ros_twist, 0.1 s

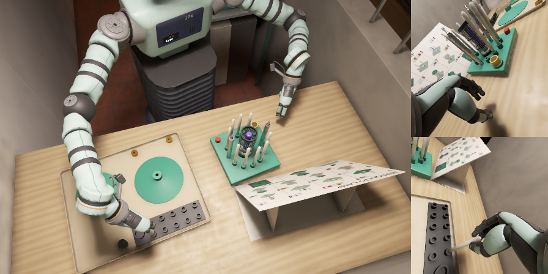R 686 -405 155, 0 -1 -100, 85 53 -1, 7, tips 13 28 104, 20 49 105, 6 47 105. L 509 222 64, 0 0 -100, -77 64 0, 30, tips 12 -18 105, 20 -61 106, 5 -61 105. Base. Camera 905 -325 1000, -41 22 -89, 49 87 -1

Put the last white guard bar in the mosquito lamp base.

right_twist: {linear: {x: 0.000, y: 0.000, z: 0.000}, angular: {x: 0.00, y: 0.00, z: 0.00}}
right_gripper: {position: 0.000}
right_thumb: {thumb_x: 0.000, thumb_y: 0.000, thumb_z: 0.000}
right_index: {index_x: 0.000, index_y: -0.013, index_z: 0.001}
right_middle: {middle_x: 0.000, middle_y: -0.016, middle_z: 0.001}
left_twist: {linear: {x: 0.000, y: 0.000, z: 0.000}, angular: {x: 0.00, y: 0.00, z: 0.00}}
left_gripper: {position: 0.030}
left_thumb: {thumb_x: 0.000, thumb_y: 0.000, thumb_z: 0.000}
left_index: {index_x: 0.000, index_y: 0.000, index_z: 0.000}
left_middle: {middle_x: 0.000, middle_y: 0.000, middle_z: 0.000}
cmd_vel: {linear: {x: 0.000, y: 0.000}, angular: {z: 0.00}}
